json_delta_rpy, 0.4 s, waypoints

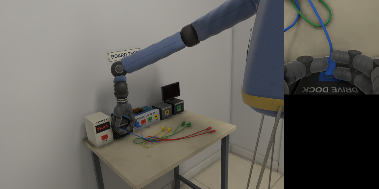R 836 -128 43, 2 3 -100, 29 96 4, 6, tips 0 -17 159, 15 8 161, -15 15 160. Base. Camera 53 648 585, 60 -74 -29, -79 -60 -10

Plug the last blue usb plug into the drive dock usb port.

{"arm": {"position": {"x": 11.3, "y": -3.4, "z": 0.7}, "rotation": {"roll": 0.0, "pitch": 0.0, "yaw": -0.1}, "grip": 0.00, "thumb": {"thumb_x": 0.0, "thumb_y": 25.9, "thumb_z": -19.3}, "index": {"index_x": 0.0, "index_y": -22.8, "index_z": -16.2}, "middle": {"middle_x": 0.0, "middle_y": -22.3, "middle_z": -13.3}}, "base": {"forward": 0.1, "left": 0.0, "turn_left": 0.0}}
